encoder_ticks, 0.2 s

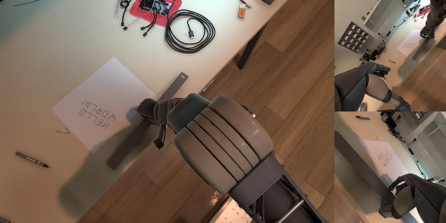R joints -7 47 -19 117 136 27 -141, 717 -174 25, 0 0 -100, 99 11 0, 15, tips 14 19 92, 15 56 92, 6 37 53, -8 35 48. L joints 2 -16 3 147 0 13 1, 510 115 268, 0 0 -100, -100 0 0, 81, tips 13 10 103, 18 -89 104, 3 -89 105, -11 -90 102. Torso joints 479. Camera 484 1 855, 23 -26 -94, -74 -67 0
1973,2585,1832,3375,3594,2360,447,15,14,19,92,15,56,92,6,37,53,-8,35,48,2072,1865,2086,3715,2052,2191,2060,81,13,10,103,18,-89,104,3,-89,105,-11,-90,102,479

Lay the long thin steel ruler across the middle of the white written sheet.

1976,2566,1837,3378,3576,2346,460,0,14,30,87,17,43,86,6,38,53,-8,36,47,2072,1865,2086,3715,2052,2191,2060,81,13,10,103,18,-89,104,3,-89,105,-11,-90,102,479
